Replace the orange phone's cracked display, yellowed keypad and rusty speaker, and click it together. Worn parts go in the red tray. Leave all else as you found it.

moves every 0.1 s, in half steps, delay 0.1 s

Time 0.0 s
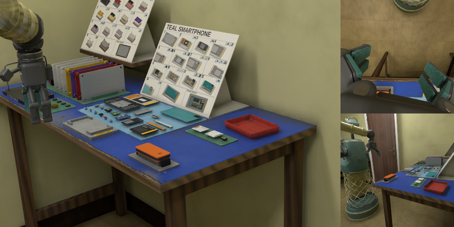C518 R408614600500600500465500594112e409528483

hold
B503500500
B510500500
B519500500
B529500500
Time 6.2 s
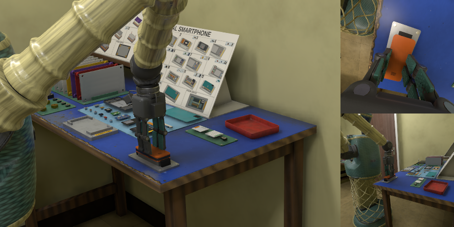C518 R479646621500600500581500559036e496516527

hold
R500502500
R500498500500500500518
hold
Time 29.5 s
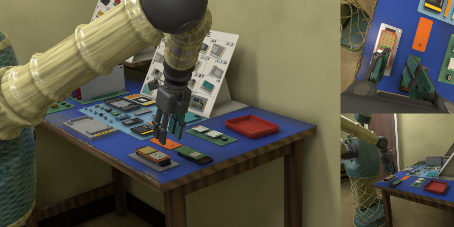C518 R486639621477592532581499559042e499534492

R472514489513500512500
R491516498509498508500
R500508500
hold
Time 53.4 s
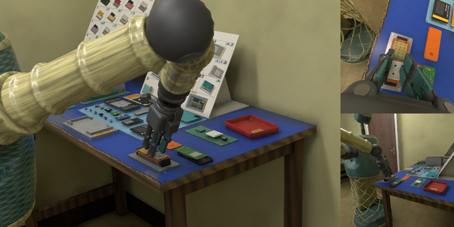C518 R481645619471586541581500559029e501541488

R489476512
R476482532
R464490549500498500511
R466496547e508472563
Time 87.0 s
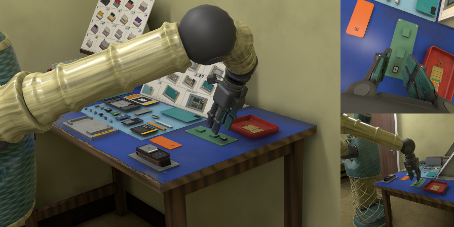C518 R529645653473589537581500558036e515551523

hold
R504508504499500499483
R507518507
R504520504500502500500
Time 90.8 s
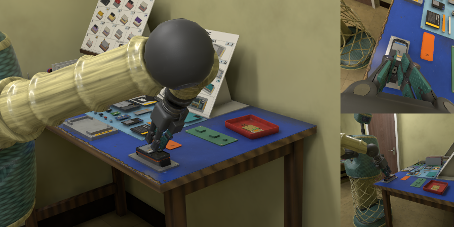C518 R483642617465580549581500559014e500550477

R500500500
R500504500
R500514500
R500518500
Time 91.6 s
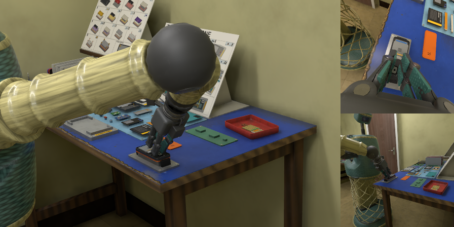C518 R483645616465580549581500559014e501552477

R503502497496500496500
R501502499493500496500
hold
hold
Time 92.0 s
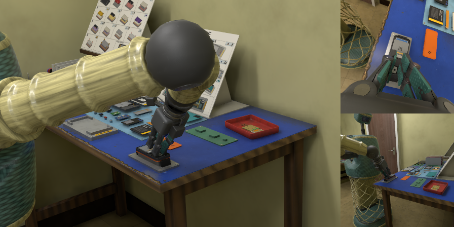C518 R483645616466582547581500559014e501550479

R501500499
R500500500499500499510
R500500500499500499504
hold
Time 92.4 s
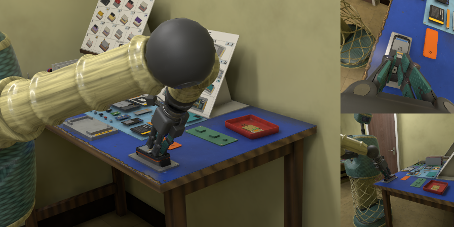C518 R483645616466582547581500559019e501550479

R500500500
R500498500
R500488500499500499500
R497476503497500497500
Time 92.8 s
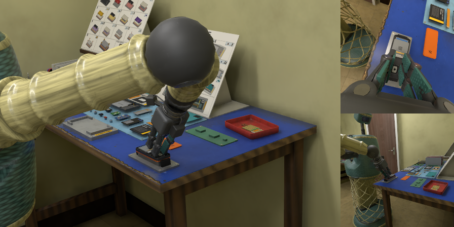C518 R483645616466582546581500559018e501549479

R485462516496500496500
R474454535494500495526e494442546
R459470555493500496500e502434579
R452494562493500496500
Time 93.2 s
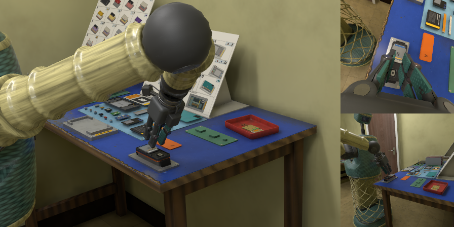C518 R480637621469584543581500559025e500538488

R467512543496498496500
R489516515497500497500
R499512499
hold
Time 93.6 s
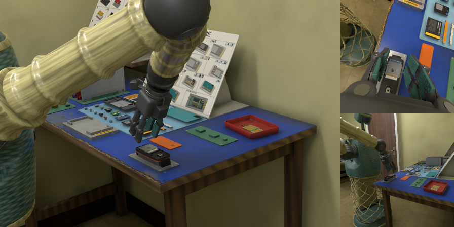C518 R474639628470587540581501559044e501533498

hold
hold
R501514501501498499500
R502528504
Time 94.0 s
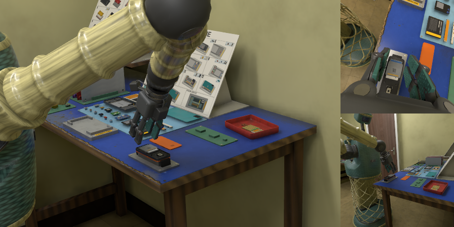C518 R474639628470587540581501559044e501533499

R502528504500498500500
R499518501
R499510499
hold
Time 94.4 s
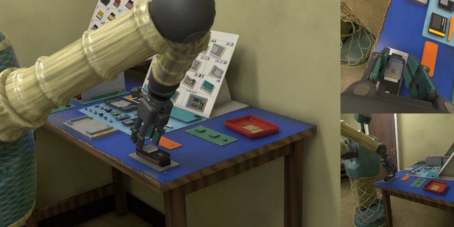C518 R474645628470587540580500560044e503536501

hold
hold
hold
hold
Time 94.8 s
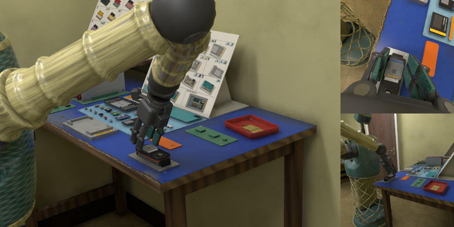C518 R474645628470587540580500560045e503536501

R499500501500500500496
hold
hold
hold
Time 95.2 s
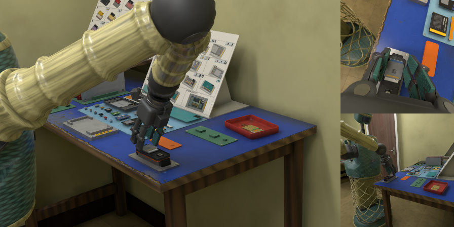C518 R474645628470587540580500560041e503536501

R500502500500500500493
hold
R500500500
R500492500
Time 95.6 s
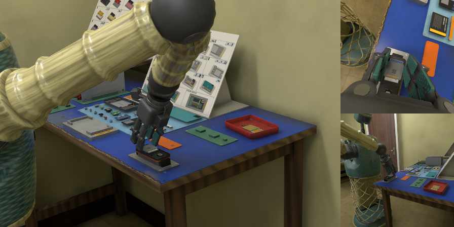C518 R474645628470587540580500560040e503536501

R503484497
R520482475
R537490450e485516433
R538502445500502500500e486520434
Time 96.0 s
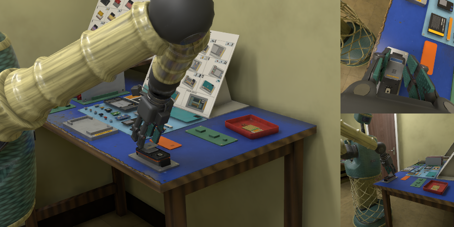C518 R477642625470587540580500560040e501538492

R530512457e492520452
R516516479
R504514496
R499510501
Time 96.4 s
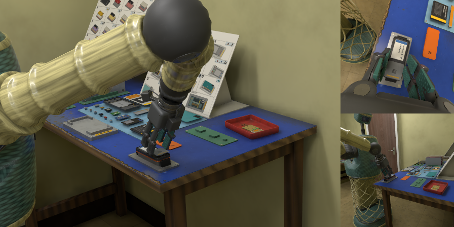C518 R482644617470587540581500559040e501541486

hold
R500502500
hold
hold
R500500500
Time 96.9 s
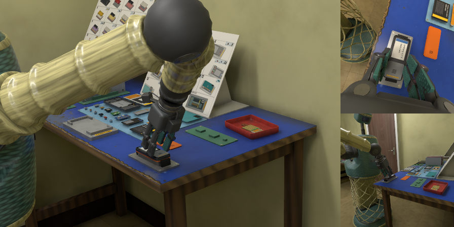C518 R482645617471587540581500559040e501541486

R500498500500500500510
R500498500500500500504
hold
R499492501
R499488501
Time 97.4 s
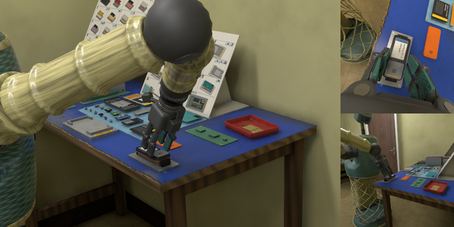C518 R482644617470587540581500559044e500541486

R500492500
hold
hold
R500500500500500500479
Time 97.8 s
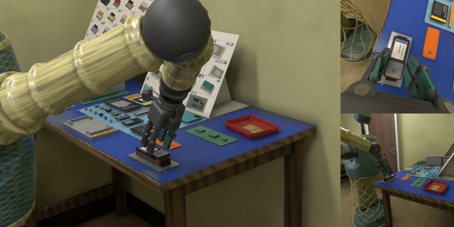C518 R482643617471587540581500559044e500541486

hold
hold
hold
hold
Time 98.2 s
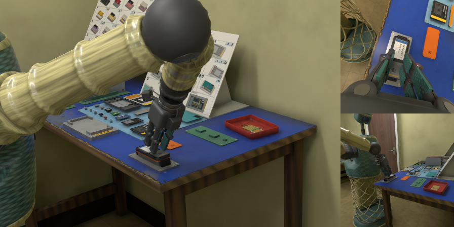C518 R482643617471587540581500559023e500541486

hold
R500506500
R499518501
R499520501
hold
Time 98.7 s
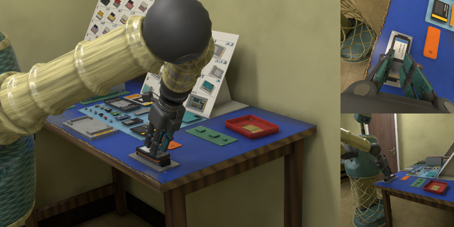C518 R482644617471587540581500559023e500541486

hold
R500500500500500500508
R499488501
R499482507496500496500
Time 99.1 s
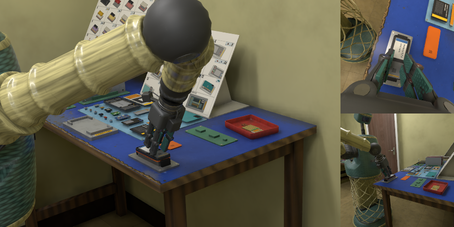C518 R482643617471587540581500559031e500541486

R501482520490500493500
R504488547484500488500
R507496570479500484523e499422636
R510500587476500481500e493422660
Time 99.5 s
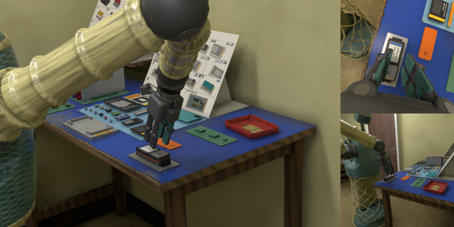C518 R484641626478593530581500559043e500528504

R511502590476500481500e488436664
R511504590478500483500e480448660
R513508590478500483500
R512522583476500481500
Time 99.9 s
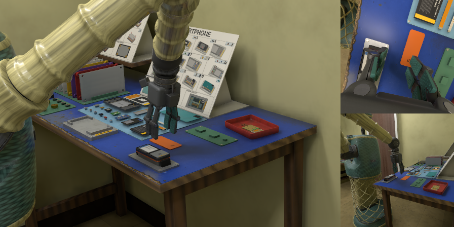C518 R486642645490599513581501559054e497518538

R508534569479500481500
R504536541485500487500
R501528514491500492500
R501516499497500495500
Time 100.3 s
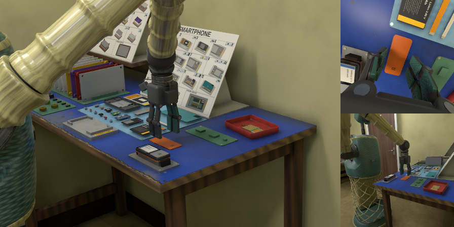C518 R488649655498600501581501559054e494516558

hold
hold
R500514500
R501528499
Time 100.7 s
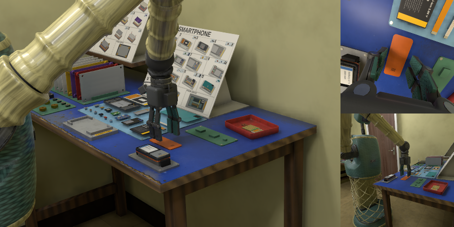C518 R488650655500600500581500559054e493516561

R500532497e502510518
R499524499
R499512501
R500504500
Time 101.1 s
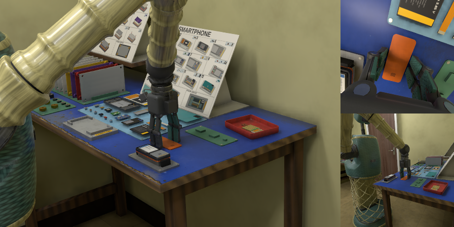C518 R488656655500600500581500559054e493518564

hold
hold
R500504500500500500490
R500504500500500500490
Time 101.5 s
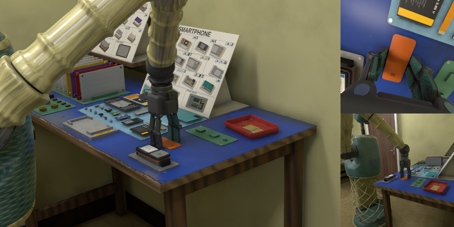C518 R488656655500600500581500559054e494518564

R500504500499500499490
R500506500500500500490
R500506500500500500500
hold
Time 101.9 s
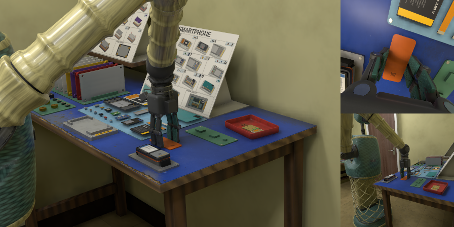C518 R488655655500600500581500559047e494518564

R500500500
R500488500
R498466490
R493442475
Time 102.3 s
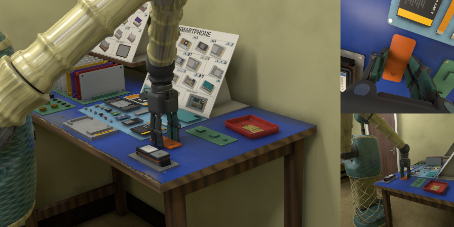C518 R488652654500600500581500559047e493517562

R486444450
R480464420e480460426
R475486402e482464422
R473494395e484472422
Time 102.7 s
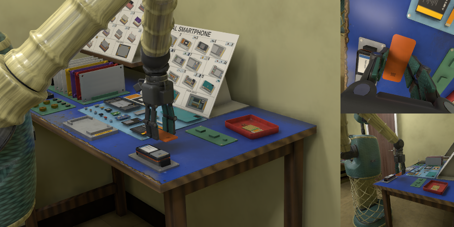C518 R484644641500600501581499559047e490510551

R476502406
R482508425
R487514448
R493516478
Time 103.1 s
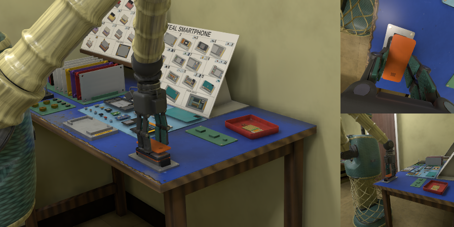C518 R479645623500600501580499559047e487505536

R498514496
R500508503
hold
R500502500
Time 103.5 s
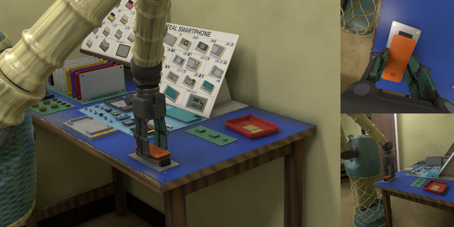C518 R479647621500600500581500559047e488506535

hold
R500508500
R500516500
R500520500
R500520500
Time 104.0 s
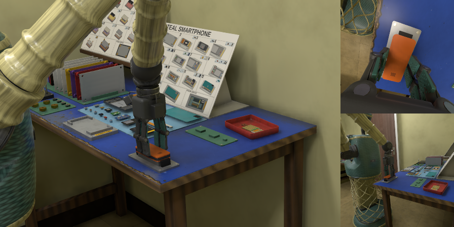C518 R479647621500600500581500559047e488506535

R500514500
R500502500
R500496500
R500494500
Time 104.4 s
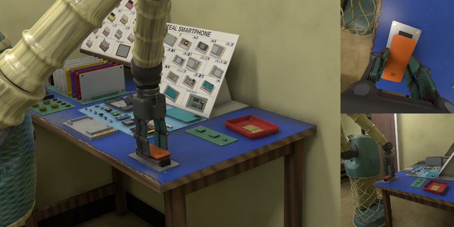C518 R479647621500600500581500559047e488506535

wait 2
R500498500500500500510
R500500500500500500507
hold
R500498500
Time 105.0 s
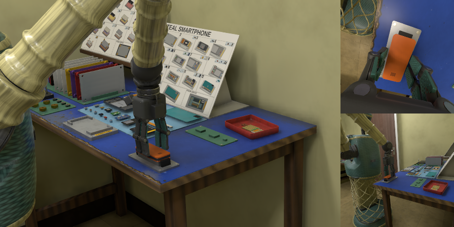C518 R479647621500600500581500559055e488506535

R499490501
R497476500e487486491
R499452499
R499432499500500500540
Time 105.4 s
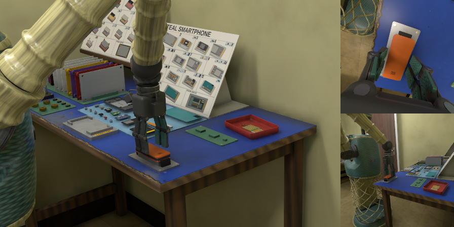C518 R479643621500600500581500559054e485504532

R500424500500500500540
R500426500500500500540
R500444503500500500537
R499466501
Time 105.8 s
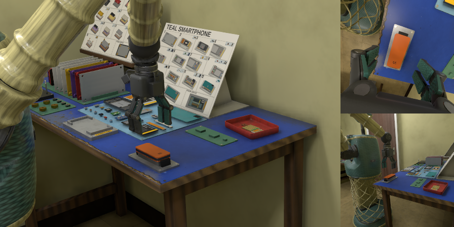C518 R479629621500600501581499559096e482501524

R501486501
hold
hold
hold
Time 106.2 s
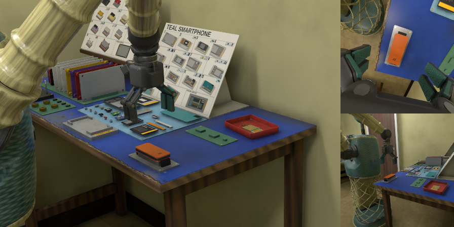C518 R479625621500600501581500559112e481500521

hold
hold
hold
hold
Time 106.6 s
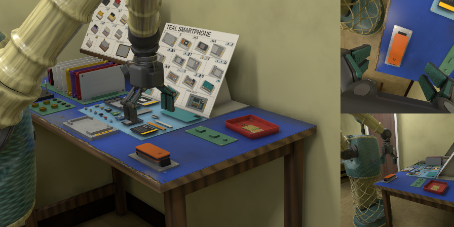C518 R479625621500600501581500559112e481500521

hold
hold
hold
hold
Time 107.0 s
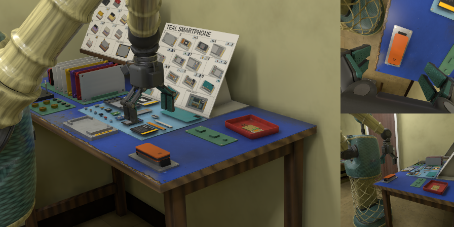C518 R479625621500600500581500559112e481500521

done
